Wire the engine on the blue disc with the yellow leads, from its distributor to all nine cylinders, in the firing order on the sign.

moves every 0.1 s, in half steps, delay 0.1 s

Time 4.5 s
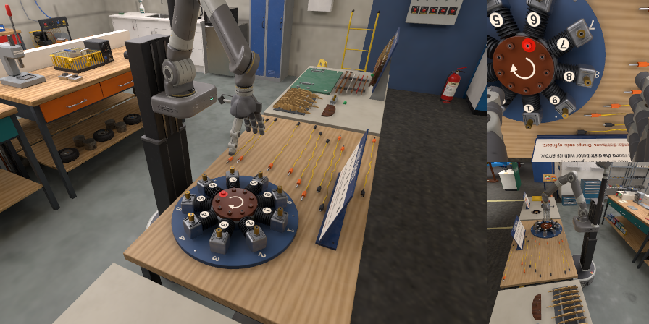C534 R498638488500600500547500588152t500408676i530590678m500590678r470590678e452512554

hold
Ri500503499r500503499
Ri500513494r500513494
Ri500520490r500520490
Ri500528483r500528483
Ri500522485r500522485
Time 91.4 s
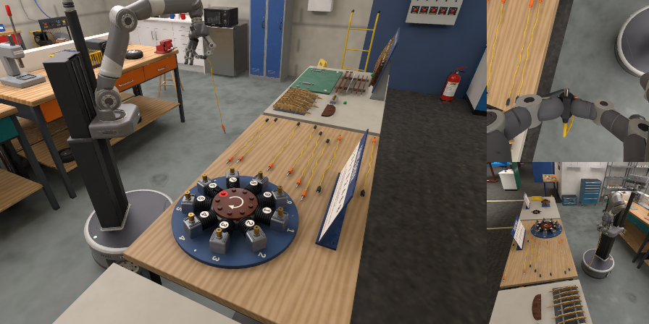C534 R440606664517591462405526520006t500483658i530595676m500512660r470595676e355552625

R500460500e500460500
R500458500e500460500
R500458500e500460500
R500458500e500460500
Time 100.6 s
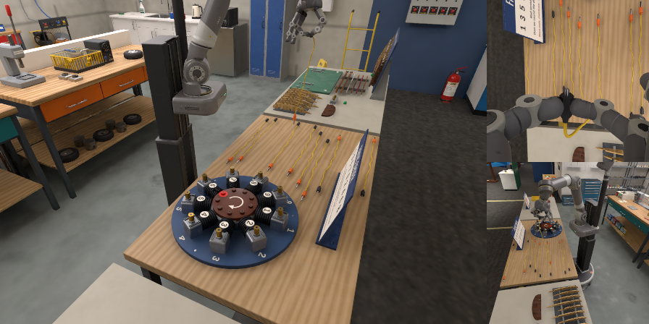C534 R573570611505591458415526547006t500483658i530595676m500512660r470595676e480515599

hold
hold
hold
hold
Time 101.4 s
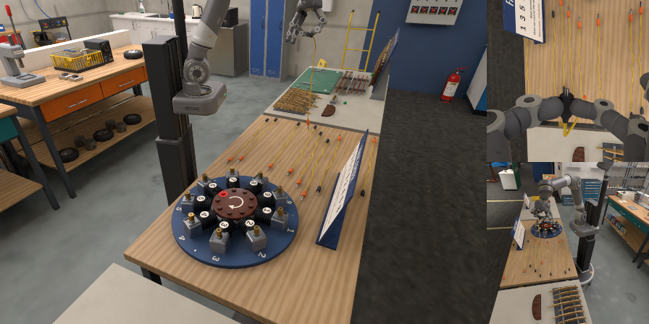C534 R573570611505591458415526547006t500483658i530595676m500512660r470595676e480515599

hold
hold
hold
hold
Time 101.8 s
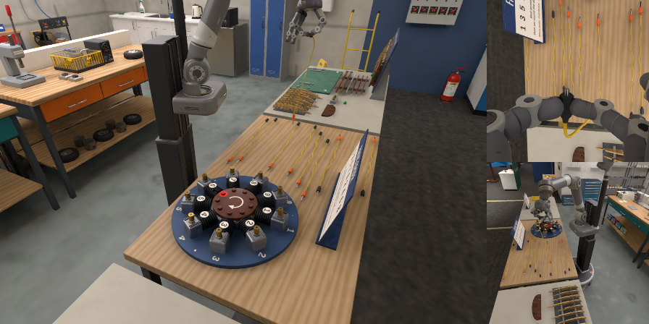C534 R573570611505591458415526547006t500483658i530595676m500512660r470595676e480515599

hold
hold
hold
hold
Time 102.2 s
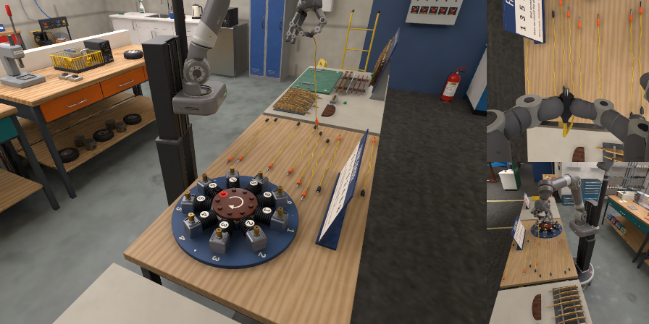C534 R573570611505591458415526547006t500483658i530595676m500512660r470595676e480515599

hold
hold
hold
hold
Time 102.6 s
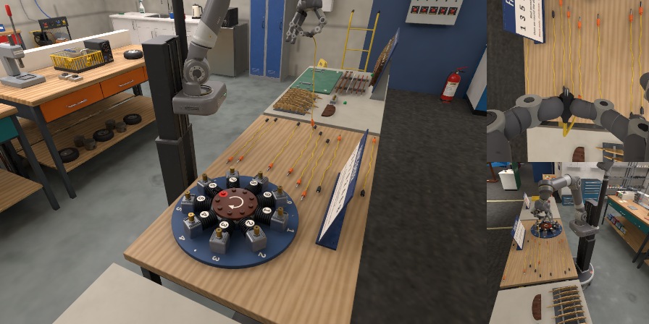C534 R573570611505591458415526547006t500483658i530595676m500512660r470595676e480515599

hold
hold
hold
hold
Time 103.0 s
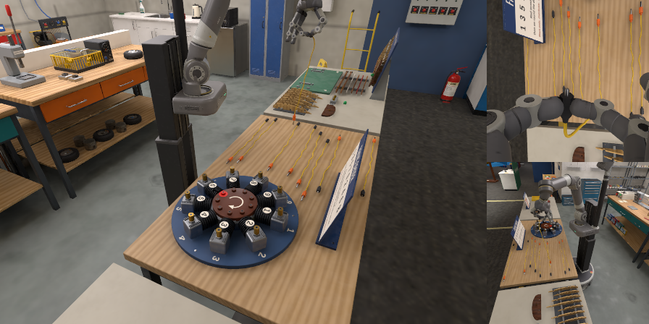C534 R573570611505591458415526547006t500483658i530595676m500512660r470595676e480515599

hold
hold
hold
hold
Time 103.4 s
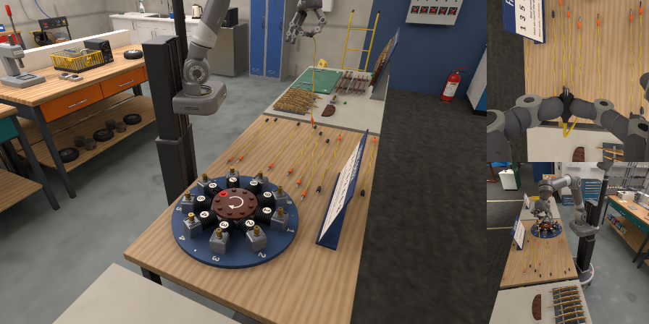C534 R573570611505591458415526547006t500483658i530595676m500512660r470595676e480515599

hold
hold
hold
hold
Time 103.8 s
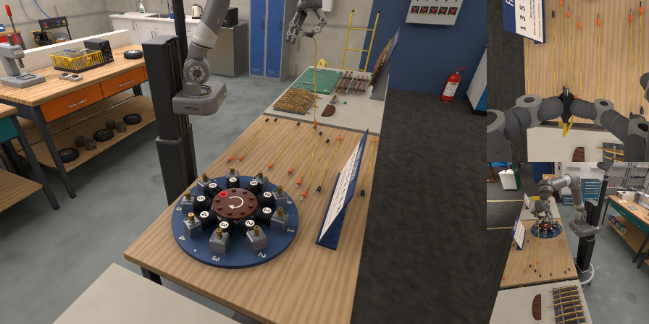C534 R573570611505591458415526547006t500483658i530595676m500512660r470595676e480515599

hold
hold
hold
hold
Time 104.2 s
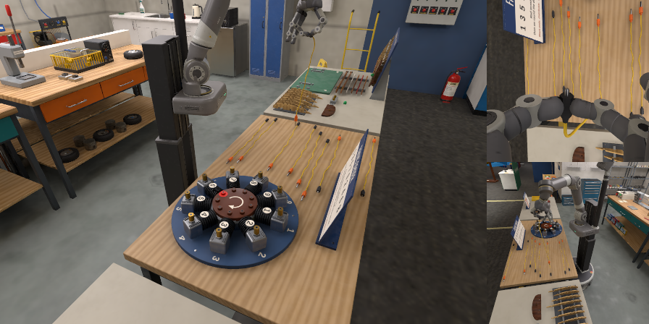C534 R573570611505591458415526547006t500483658i530595676m500512660r470595676e480515599

hold
hold
hold
hold
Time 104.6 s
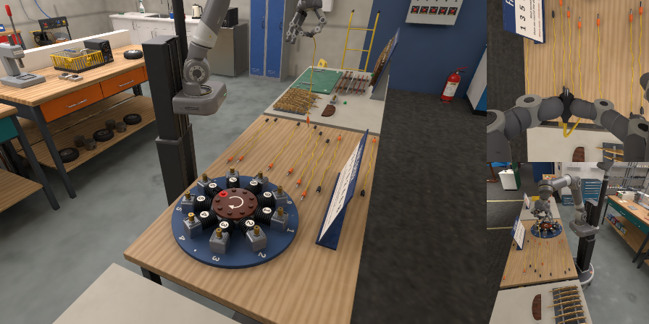C534 R573570611505591458415526547006t500483658i530595676m500512660r470595676e480515599

hold
hold
hold
hold
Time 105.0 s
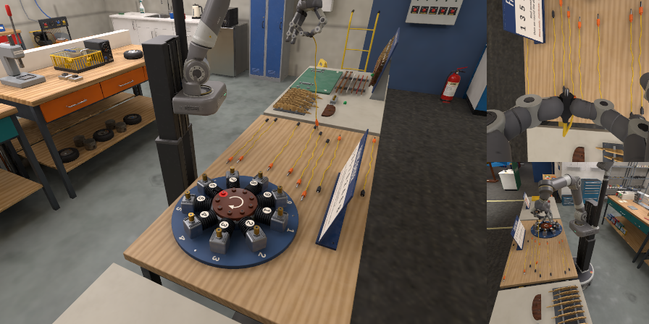C534 R573570611505591458415526547006t500483658i530595676m500512660r470595676e480515599

hold
hold
hold
hold
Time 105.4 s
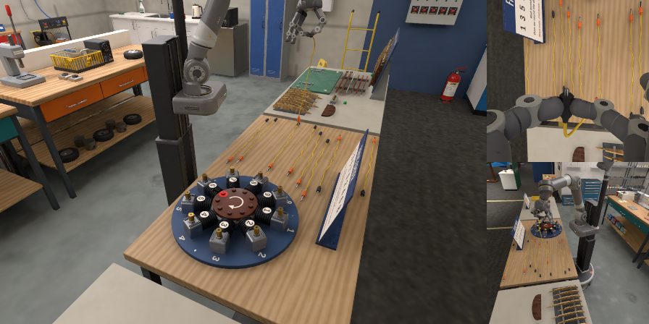C534 R573570611505591458415526547006t500483658i530595676m500512660r470595676e480515599

hold
hold
hold
hold
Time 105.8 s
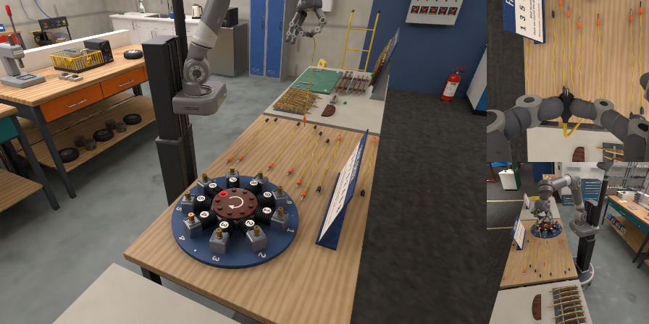C534 R573570611505591458415526547006t500483658i530595676m500512660r470595676e480515599

hold
hold
hold
hold
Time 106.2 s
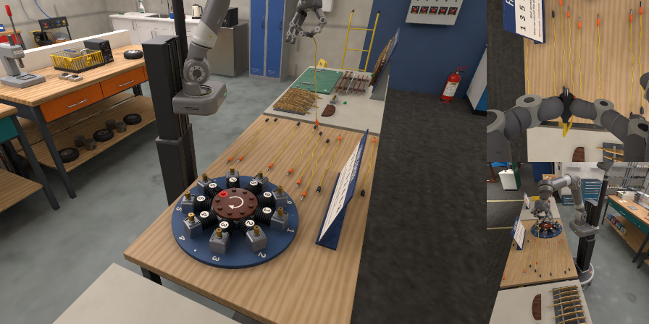C534 R573570611505591458415526547006t500483658i530595676m500512660r470595676e480515599

hold
hold
hold
hold
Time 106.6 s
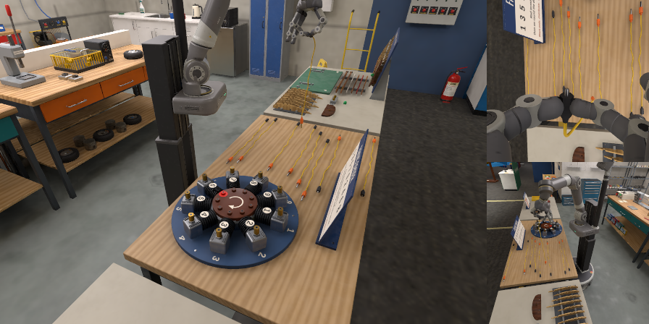C534 R573570611505591458415526547006t500483658i530595676m500512660r470595676e480515599

hold
hold
hold
hold
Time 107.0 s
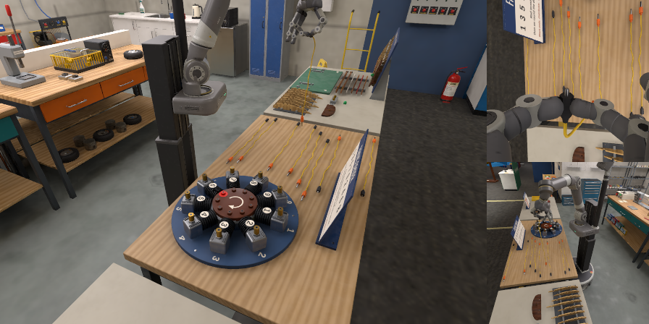C534 R573570611505591458415526547006t500483658i530595676m500512660r470595676e480515599

hold
hold
R493514492503500501500
R485528486507500500500
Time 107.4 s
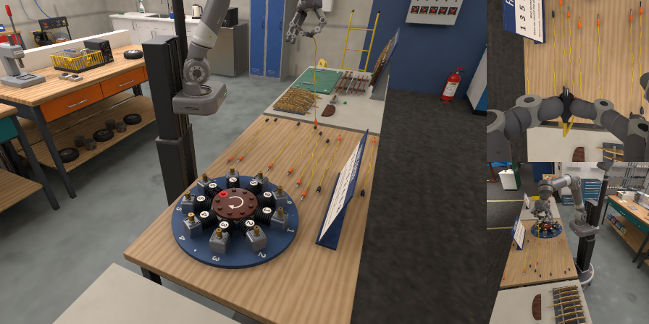C534 R572571611504591459415525547006t500483658i530595676m500512660r470595676e479514598

R478540478510502501500
R473548474513502502500
R471554470513502502500
R470556464513504502500
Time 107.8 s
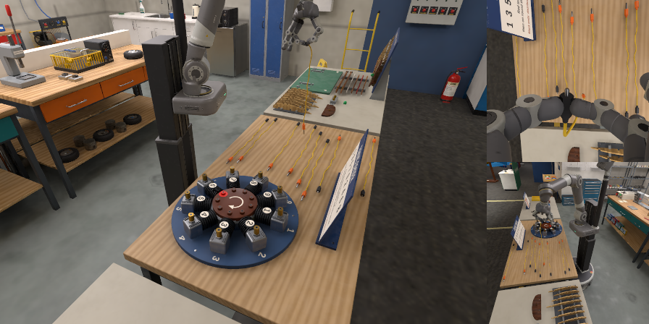C534 R567582605503594466416520550006t500483658i530595676m500512660r470595676e472511595

R471556457513508502500
R472558451512508500500
R471560445510510501500
R471560441510512501500
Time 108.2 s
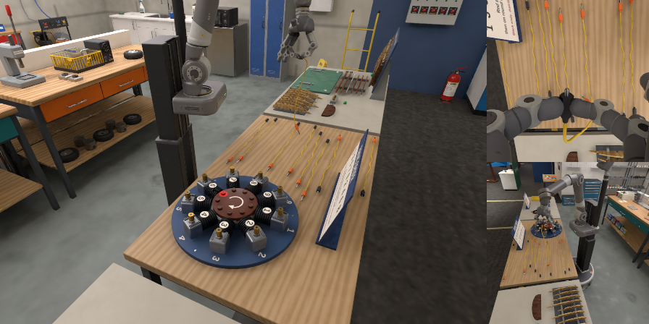C534 R560595595500597474419515557006t500483658i530595676m500512660r470595676e466509591

R472560440512512500500
R471560438511514498500
R473558437509514499500
R473558437509514499500
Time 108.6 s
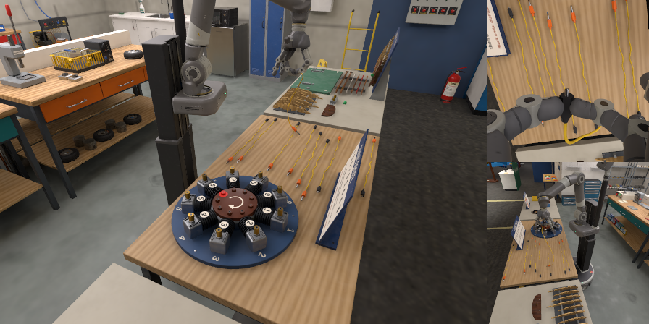C534 R554609581498598482425511566006t500483658i530595676m500512660r470595676e462508589

R473560437509514499500
R471560438508514498500
R469558437508514498500
R468554436508516498500
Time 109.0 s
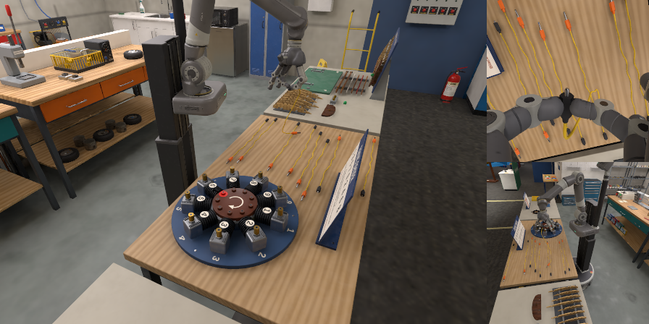C534 R548622568497599489433507574006t500483658i530595676m500512660r470595676e462509586

R468552433508518498500
R467550431506522499500
R466548429505524497500
R465544430503524498500
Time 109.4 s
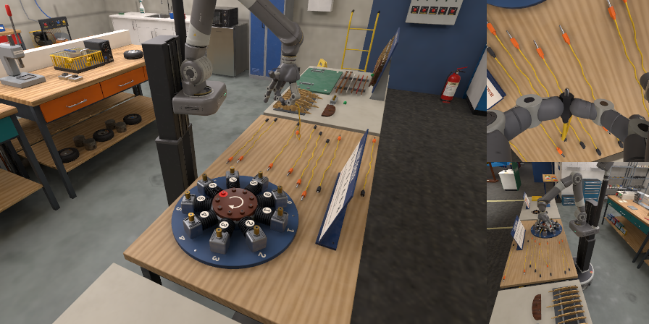C534 R541634553497600495447503584006t500483658i530595676m500512660r470595676e465509582

R464540429503526498500
R464538426502528496500
R462538425502528499500
R460536426502528499500
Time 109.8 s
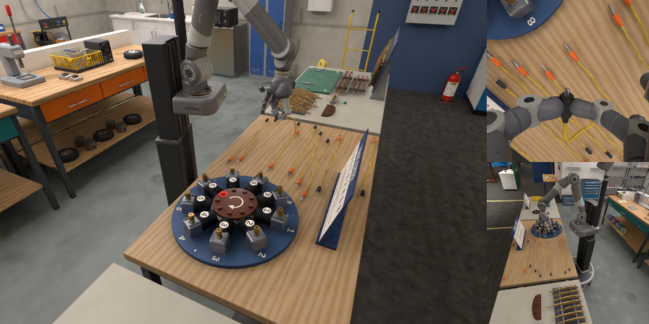C534 R532643536498600498465501594006t500483658i530595676m500512660r470595676e468511576

R462536425501530497500
R462536425501530497500
R463536427502528499500
R465538430499526498500
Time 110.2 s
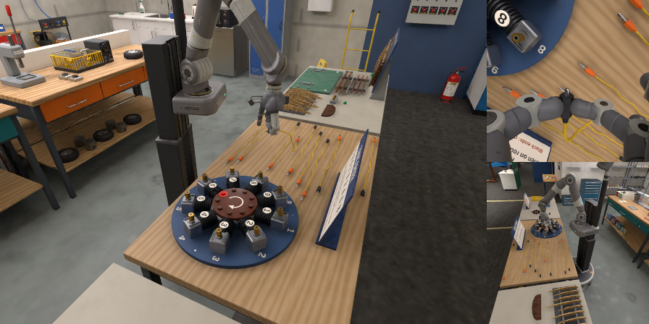C534 R524651520499600500487500599006t500483658i530595676m500512660r470595676e472514568

R467544438499522498500
R471550445499518498500
R477556451499514498500
R481558458500508500500
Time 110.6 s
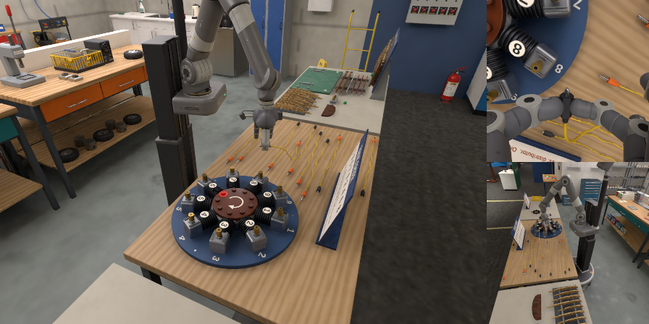C534 R518662507500600500502500600006t500483658i530595676m500512660r470595676e477519558

R483560466500504500500
R486558471
R489550476
R493538483
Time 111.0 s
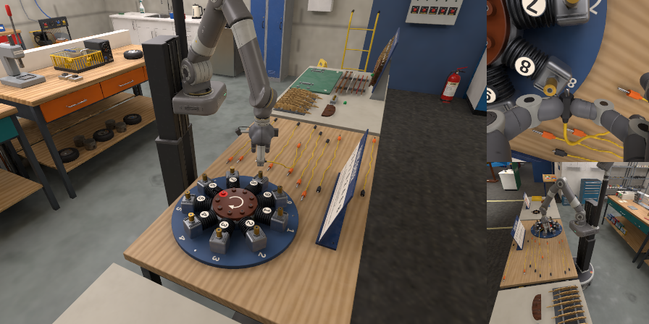C534 R514675500499600501504499600006t500483658i530595676m500512660r470595676e482526548

R496520493
hold
hold
hold
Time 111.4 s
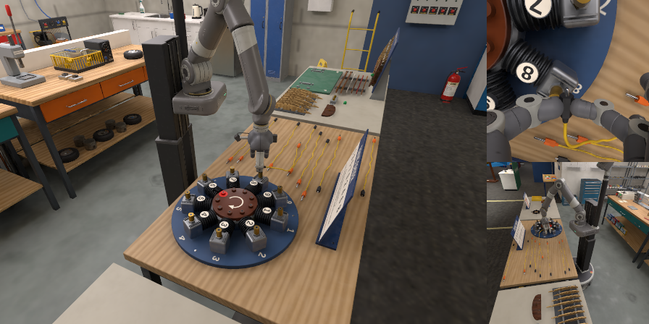C534 R514677499500600500504500600006t500483658i530595676m500512660r470595676e483527546

R500500500
Rt500510495i500499500m500483490r500499500
Rt500509495m500485491
Rt500508496m500486492
Rt500507496m500487492
Rm500488493
hold
Rm500489493
Rt500506497
hold
R499502498m500489494
R495504496
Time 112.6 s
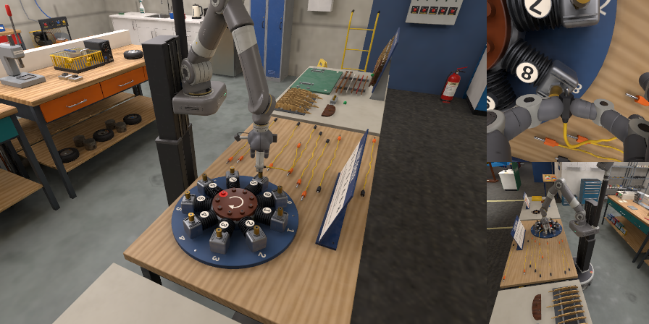C534 R514678499500600500504500600006t500483658i530594677m500512660r470594676e483527546

R490504494
R487506494m500490494
R486510492499500498500
R489512493
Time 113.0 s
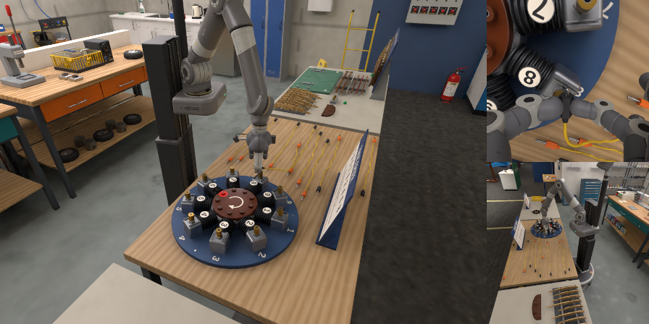C534 R512679498500600500504500600007t500483658i530594677m500512660r470594676e482528544

R493512495
R496514498
R499520498e500512484
R499524498
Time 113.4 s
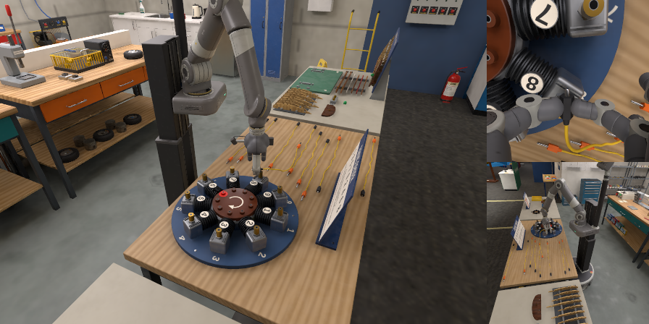C534 R511680497501600499504500600007t500483657i530594677m500514660r470594676e481529542

R502524499
R504522500
R506512499
hold
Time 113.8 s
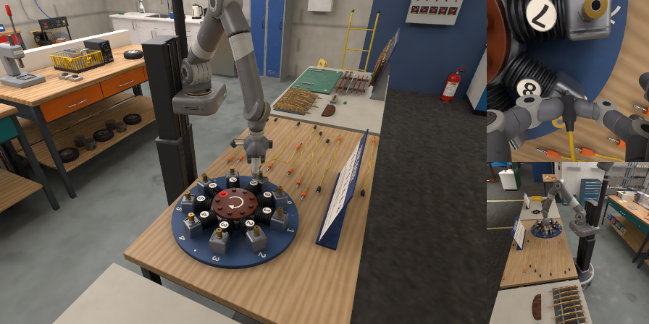C534 R510684497501600500504500600009t500483657i530594677m500516661r470594676e482530540

hold
R505504497
hold
hold
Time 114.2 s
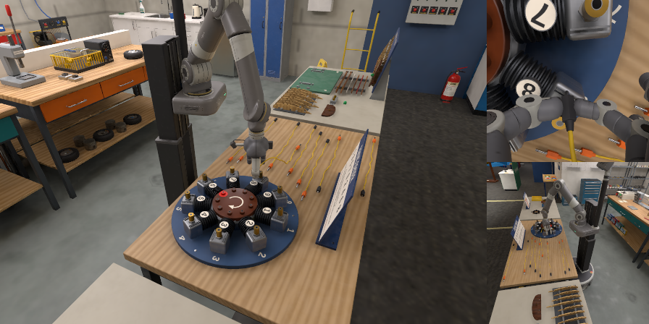C534 R510684497501600500504500600009t500483657i530594677m500516661r470594676e482531540

hold
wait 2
Rt500507497i500503499m500482490r500503499
Rt500514493i500506497m500471481r500506497
Rt500522486m500461468r500505498
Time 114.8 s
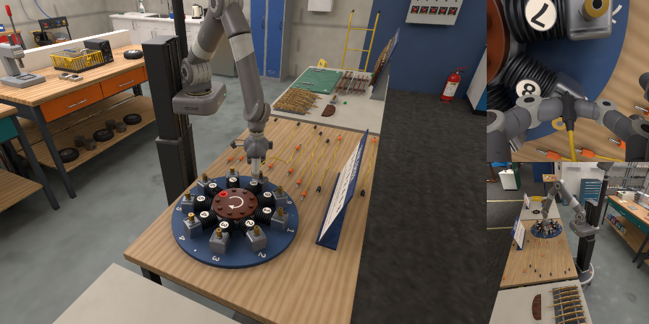C534 R510684497501600500504500600009t500483657i530596676m500515660r470596676e482531540

R503500498t500523485i500501499m500461467r500501500
R499496498i500498501m500461468r500498501
R494488497i500497502r500496502
R489464497i500497502
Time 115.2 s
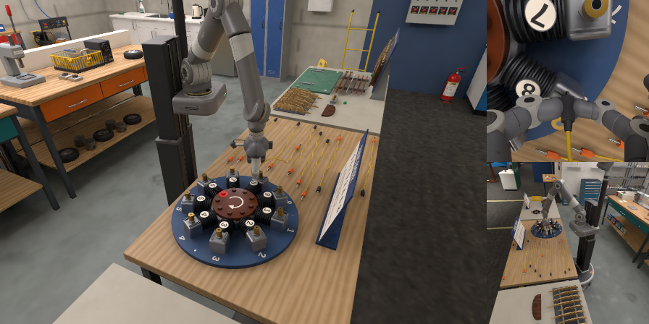C534 R510684497501600500504500600008t500483657i530598675m500514660r470598675e481530541

R487444494501502497500r500498501
R485452481501508486500e452472509
R484472468500512477500
R483482459500512472500
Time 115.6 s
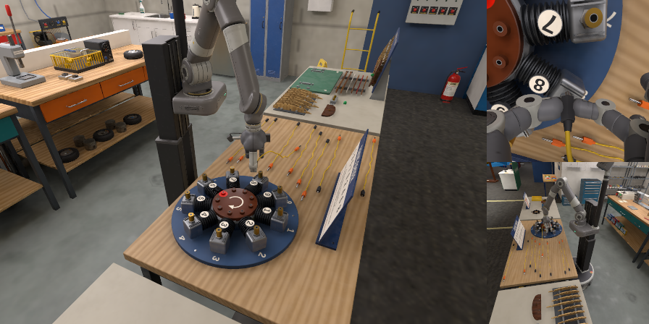C534 R507674494508600499508500600008t500483657i530595676m500514660r470596676e471524542

R484486461499510475500
R487494469499510478500
R490500474498508480500
R490500474497508483500
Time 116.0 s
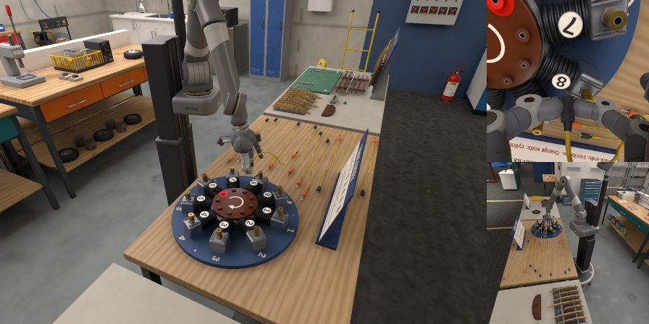C534 R504672487525597497516499599008t500483657i530595676m500514660r470596676e457524536

R490500474499508482500
R492500477499508482500
R490502474498510480500
R488504470497510479500
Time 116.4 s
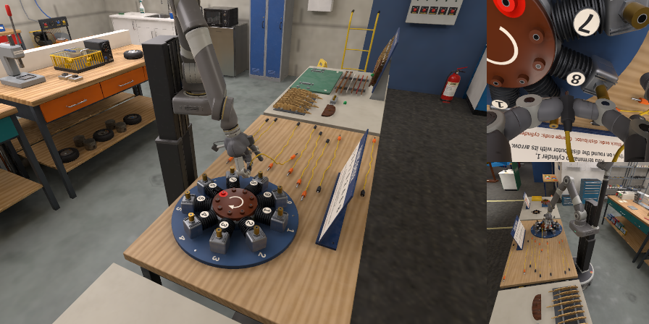C534 R503672481537593494521498598008t500483657i530595676m500514660r470596676e440528529

R486506467494510478500
R486506467494510478500
R488510470497510479500
R492528479497508483500
